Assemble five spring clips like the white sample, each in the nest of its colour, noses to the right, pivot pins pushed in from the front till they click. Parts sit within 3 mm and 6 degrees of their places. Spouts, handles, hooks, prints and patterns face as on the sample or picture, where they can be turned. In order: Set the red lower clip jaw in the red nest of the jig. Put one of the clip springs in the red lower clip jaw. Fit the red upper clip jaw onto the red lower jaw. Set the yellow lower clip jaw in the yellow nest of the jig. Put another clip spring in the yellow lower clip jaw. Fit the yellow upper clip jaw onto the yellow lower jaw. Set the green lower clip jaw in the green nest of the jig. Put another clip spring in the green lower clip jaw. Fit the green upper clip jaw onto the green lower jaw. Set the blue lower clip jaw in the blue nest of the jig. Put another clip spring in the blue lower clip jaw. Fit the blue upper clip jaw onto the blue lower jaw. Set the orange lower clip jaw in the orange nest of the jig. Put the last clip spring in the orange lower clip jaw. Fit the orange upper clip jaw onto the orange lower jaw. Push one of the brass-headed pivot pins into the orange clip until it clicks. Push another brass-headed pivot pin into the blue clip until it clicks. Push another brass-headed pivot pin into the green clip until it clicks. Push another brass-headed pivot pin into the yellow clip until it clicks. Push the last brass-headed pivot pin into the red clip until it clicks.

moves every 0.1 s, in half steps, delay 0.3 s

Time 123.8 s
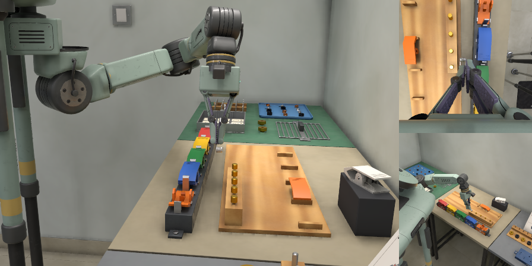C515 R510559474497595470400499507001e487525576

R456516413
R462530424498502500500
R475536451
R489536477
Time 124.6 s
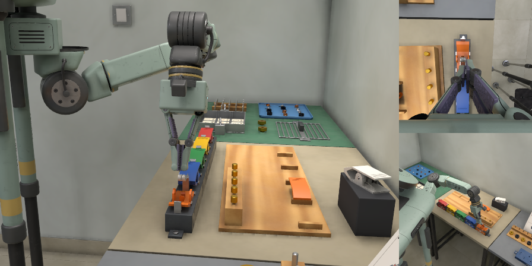C515 R494564442496595471400499509001e498518549

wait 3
R500506500
R500514498500498498500
R500520498
R500522500
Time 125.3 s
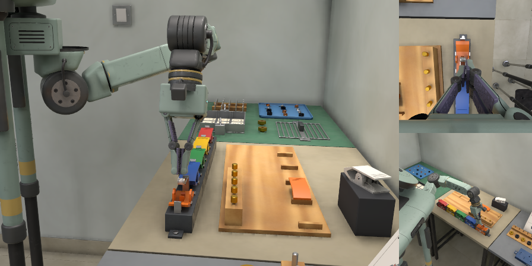C515 R494565442496595470400499509001e498518550

R500520500
R500516500
hold
R500502500
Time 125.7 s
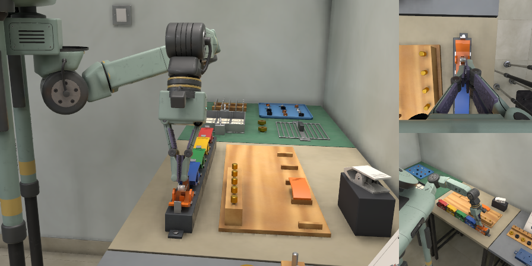C515 R494569442497595470400500508001e498520550

R500500500500498500500
hold
hold
R500500500500500500510
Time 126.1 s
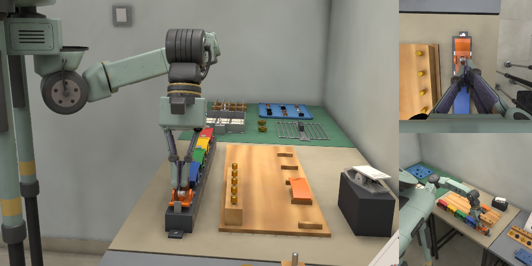C515 R493571441497595470400500508001e498520550

hold
hold
hold
hold
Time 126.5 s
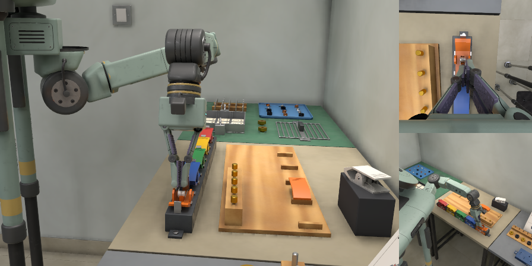C515 R493571441498595470400500507001e498520550

R500500500500500500492
hold
hold
hold
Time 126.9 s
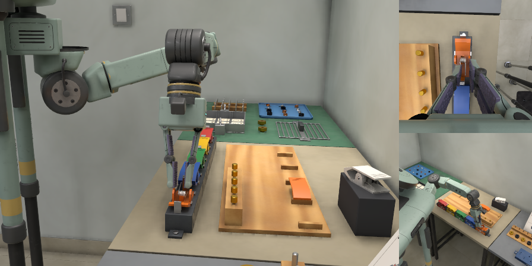C515 R493571441498595470400500507016e498520550

hold
hold
R500484500
R504468501500500500538
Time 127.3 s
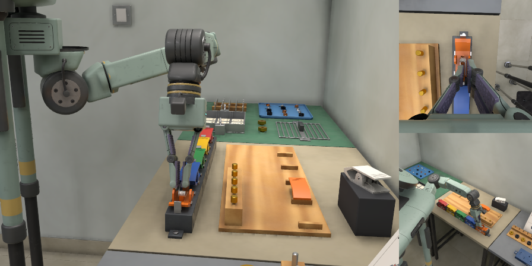C515 R493571441498595470400500507006e498520550

R525452507504500499500e497488496
R550446515508500501500
R572458523512500500500
R589476529514500498500
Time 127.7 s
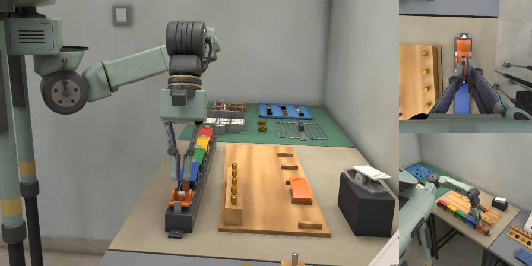C515 R495566442498595470400500507010e498519550

R597492531516500498500
R599502531516500500500
R597510529514500498500
R599514531514498496500
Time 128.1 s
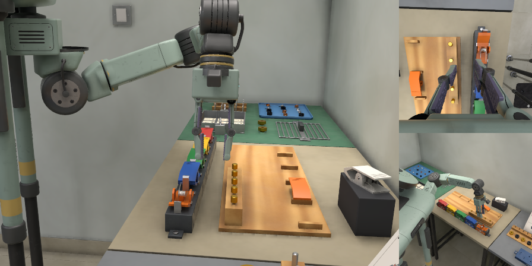C515 R514558448498598481400499507044e498515547

R595520530514498498500
R595528530514500498500
R588536527514500496500
R580542526512500496500
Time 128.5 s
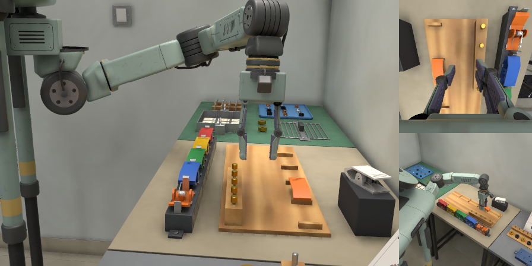C515 R536561455498600491400498507044e499516541

R555542517508500497500
R529534508
R510518501
R502506500
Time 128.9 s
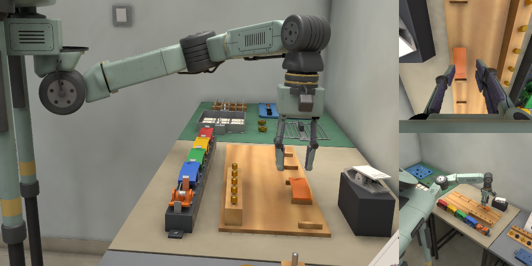C515 R552569460498600499400498507044e502520534

hold
hold
hold
hold
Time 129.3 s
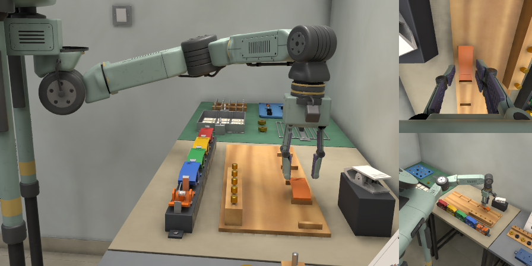C515 R553571460499600499400499507044e502521534

hold
R500510500
R498522498
R498526500
R500524500
hold
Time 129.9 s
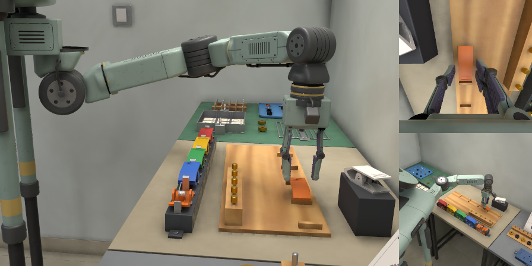C515 R553573460499600499400499507044e502522534

R500504500
R500500500500500500460
R500500500500500500460
R500500500500500500460
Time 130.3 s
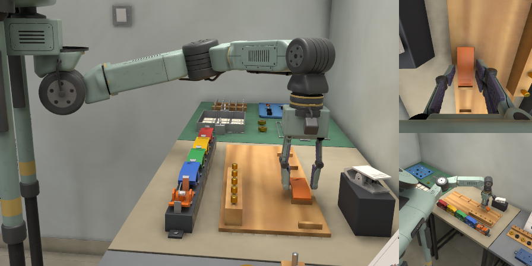C515 R553577460499600499400499507044e502524535

R500500500500500500462
hold
hold
hold
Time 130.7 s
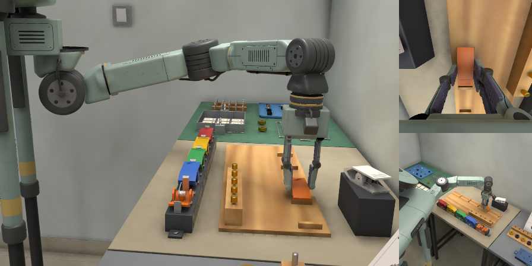C515 R553577460499600499400499507034e502524535

hold
R500486500
R494470497
R468456486
R442450473
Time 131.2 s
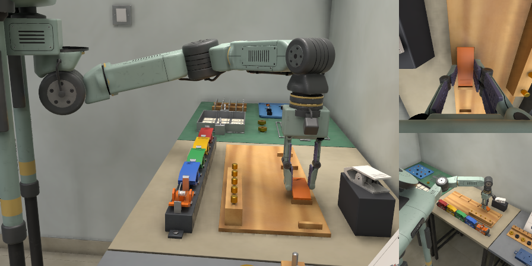C515 R553577460499600500400499507034e502524535

R425456468
R417464465500502502500
R414472463
R412476461
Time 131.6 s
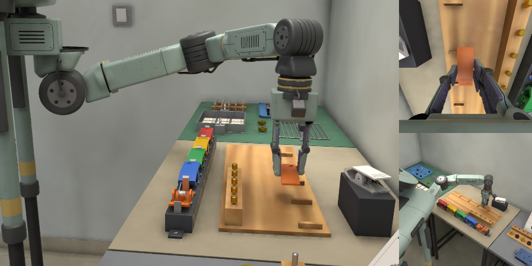C515 R542566455500600499400500507034e501517535

R410482462
R410486462500502500500
R408490460
R410494460
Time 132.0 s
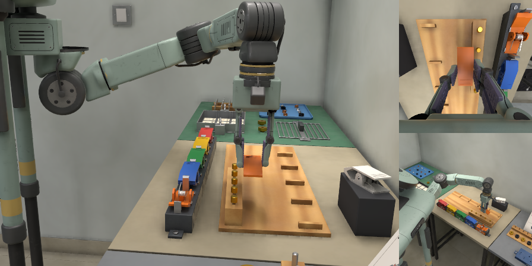C515 R525561448500600500400500508034e499513534

R416504463
R423514466500502502500
R444522477
R470524488
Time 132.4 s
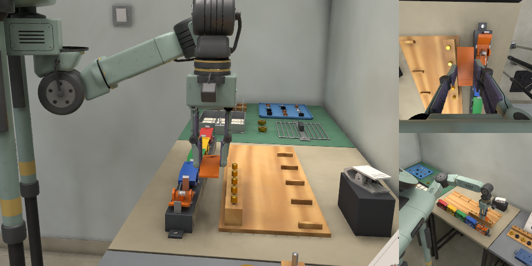C515 R503560438500600500400500509034e498509528

R489516495498500502500
hold
hold
hold
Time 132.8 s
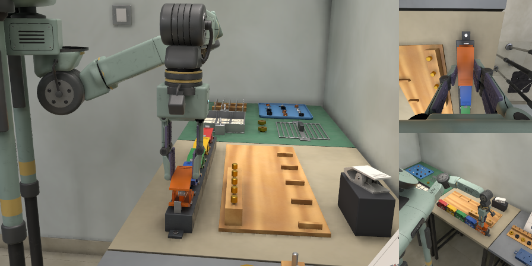C515 R495564435500600500400500510034e498509525

hold
hold
hold
R502500502
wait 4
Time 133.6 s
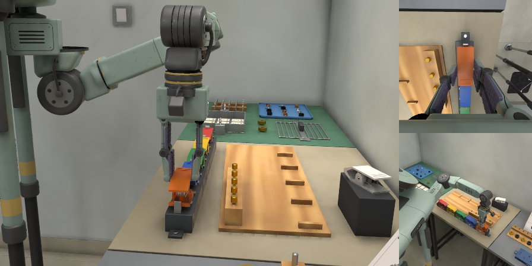C515 R495564435499600499400499510034e499510526

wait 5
R498506500
R498514500
R500520500
R500520500
R500518500
R500514500
